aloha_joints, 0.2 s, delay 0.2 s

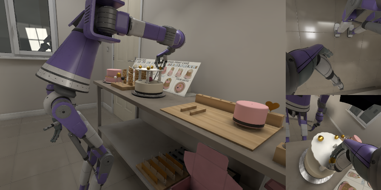R joints 106 14 -80 51 117 -91 -87, 540 -13 1013, 0 0 -100, -57 82 0, 18, tips 15 31 124, 23 63 125, 6 64 125, -10 41 65. L joints -20 18 -3 51 65 -43 -15, -192 225 534, -69 -61 -40, -40 -14 90, 96, tips 15 12 123, 21 -106 124, 4 -106 125, -13 -107 122. Torso joints 461. Base. Camera -232 -890 1079, 56 79 -24, 82 -57 6
[-0.350, 0.310, -0.051, 0.882, 1.142, -0.745, -0.253, 1.00, 0.015, 0.012, 0.123, 0.021, -0.106, 0.124, 0.004, -0.106, 0.125, -0.013, -0.107, 0.122, 1.851, 0.240, -1.389, 0.889, 2.039, -1.593, -1.513, 0.19, 0.015, 0.031, 0.124, 0.023, 0.063, 0.125, 0.006, 0.064, 0.125, -0.010, 0.041, 0.065, 0.461, 0.000, 0.000, 0.000]

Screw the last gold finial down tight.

[-0.348, 0.308, -0.052, 0.876, 1.142, -0.743, -0.255, 1.00, 0.015, 0.012, 0.123, 0.021, -0.106, 0.124, 0.004, -0.106, 0.125, -0.013, -0.107, 0.122, 1.840, 0.378, -1.414, 1.126, 2.018, -1.363, -1.187, 0.00, 0.019, 0.065, 0.108, 0.021, 0.045, 0.118, 0.005, 0.047, 0.116, -0.010, 0.041, 0.061, 0.462, 0.000, 0.000, 0.000]
